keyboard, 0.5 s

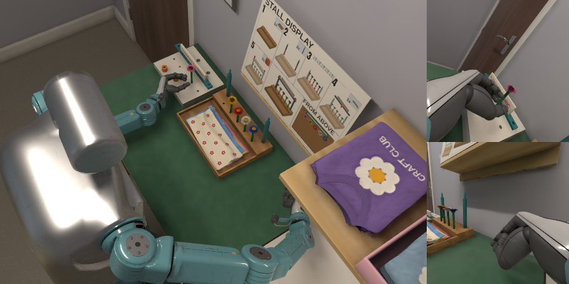R 273 1323 595, -33 67 67, 64 -37 68, 0, tips 21 44 80, 18 47 124, 6 44 75. L -91 1309 1050, 90 19 40, 40 0 -91, 17, tips 15 -31 124, 21 -63 126, 4 -63 125. Base. Camera 1399, 1 86 51, 100 -2 0

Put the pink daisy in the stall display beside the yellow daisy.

L> d6 f8 w31 q1
